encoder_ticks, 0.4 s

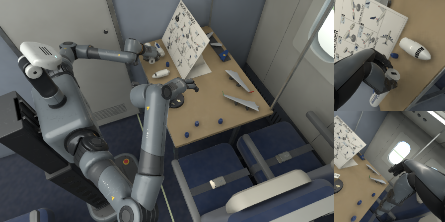R joints 48 95 -10 127 -96 71 -136, 474 -170 1217, 30 7 -95, 94 17 31, 96, tips 17 -13 122, 29 106 123, 6 107 125, -18 107 121. L joints 15 70 -28 119 31 -66 23, 571 355 926, 10 42 -90, -95 30 3, 32, tips 18 -23 123, 26 -73 124, 6 -70 124, -14 -42 56. Torso joints 651. Base. Camera 210 -648 1939, 21 51 -84, 88 -47 -6
2593,3127,1937,3490,950,2853,498,96,17,-13,122,29,106,123,6,107,125,-18,107,121,2218,2844,1732,3402,2400,1303,2309,32,18,-23,123,26,-73,124,6,-70,124,-14,-42,56,651,0,0,2048

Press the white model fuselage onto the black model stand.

2592,3127,1938,3491,950,2853,498,96,17,-13,122,29,106,124,6,107,125,-18,107,121,2289,2880,1630,3473,2345,1262,2132,18,26,-76,93,23,-41,113,6,-42,110,-13,-42,57,652,0,0,2048
